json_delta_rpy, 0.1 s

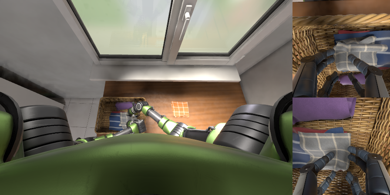R 297 116 77, -7 7 -100, 12 -99 -8, 32, tips 0 -25 145, 12 24 146, -12 24 146. L 216 114 77, 13 2 -99, 14 99 4, 32, tips 0 25 146, 12 -24 147, -12 -24 146. Base. Head 0 69. Camera 88 0 1071, 36 0 -93, 0 -100 0

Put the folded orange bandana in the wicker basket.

{"right": {"position": {"x": 0.4, "y": 3.3, "z": 6.9}, "rotation": {"roll": -0.9, "pitch": 0.0, "yaw": 0.0}, "grip": 0.26}, "left": {"position": {"x": -0.8, "y": 3.1, "z": 8.0}, "rotation": {"roll": -0.8, "pitch": -0.2, "yaw": 0.0}}}
